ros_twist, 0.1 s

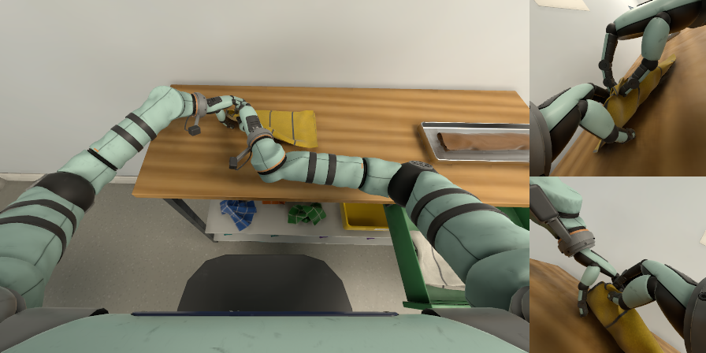R 550 74 918, 66 39 -64, 67 8 74, 0, tips 14 36 102, 17 49 105, 4 48 105. L 581 82 876, 8 -45 -89, -54 73 -42, 44, tips 13 -11 104, 18 -68 105, 3 -67 105. Base. Head 0 55. Camera 126 1 1355, 47 0 -88, 0 -100 0

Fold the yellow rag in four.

right_twist: {linear: {x: -0.021, y: 0.010, z: -0.031}, angular: {x: -0.09, y: 0.09, z: 0.00}}
right_gripper: {position: 0.000}
right_thumb: {thumb_x: 0.000, thumb_y: 0.000, thumb_z: 0.000}
right_index: {index_x: 0.000, index_y: 0.000, index_z: 0.000}
right_middle: {middle_x: 0.000, middle_y: 0.000, middle_z: 0.000}
left_twist: {linear: {x: -0.011, y: -0.010, z: 0.000}, angular: {x: 0.00, y: -0.09, z: -0.26}}
left_gripper: {position: 0.044}
left_thumb: {thumb_x: 0.000, thumb_y: 0.000, thumb_z: 0.000}
left_index: {index_x: 0.000, index_y: 0.000, index_z: 0.000}
left_middle: {middle_x: 0.000, middle_y: 0.000, middle_z: 0.000}
cmd_vel: {linear: {x: 0.000, y: 0.000}, angular: {z: 0.00}}
head: {pan: 0.00, tilt: 0.00}
